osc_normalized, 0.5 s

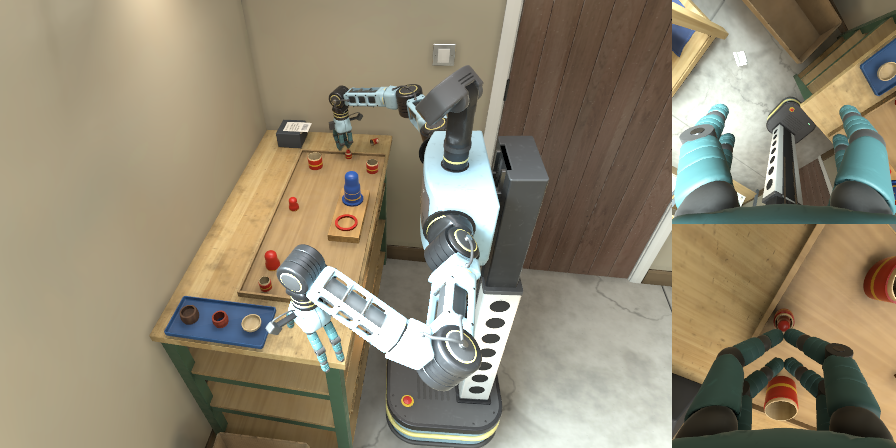R 413 -645 79, 0 0 -100, -46 89 0, 0, tips 18 -8 130, 19 8 130, -19 7 130, -19 -8 130. L 363 430 310, 0 0 -100, 67 -74 0, 112, tips 19 66 131, 19 -66 131, -19 -66 131, -19 66 131. Base. Camera 203 957 1139, 12 -72 -68, -99 -10 -7

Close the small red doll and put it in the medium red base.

[-0.299, 0.089, 0.083, 0.010, -0.003, 0.233, 0.13, 0.000, -0.106, 0.004, 0.000, 0.116, 0.005, 0.000, 0.121, 0.004, 0.000, -0.111, 0.004, -0.002, 0.001, 0.001, 0.000, 0.000, 0.000, -1.00, 0.000, 0.000, 0.000, 0.000, 0.000, 0.000, 0.000, 0.000, 0.000, 0.000, 0.000, 0.000, 0.000, 0.000, 0.000]
